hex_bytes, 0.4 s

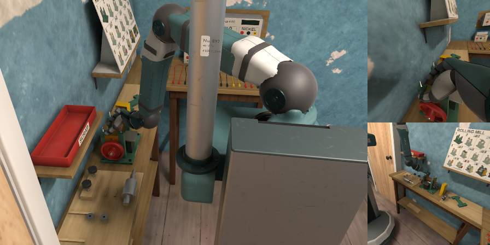R -272 730 982, -75 66 -3, -4 0 100, 27, tips 15 18 125, 15 76 126, 6 43 75. Base. Camera 890, 1 58 81, 100 -2 0

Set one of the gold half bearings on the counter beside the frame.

8128088257FD81A807B74800800800800800800800800800800800800
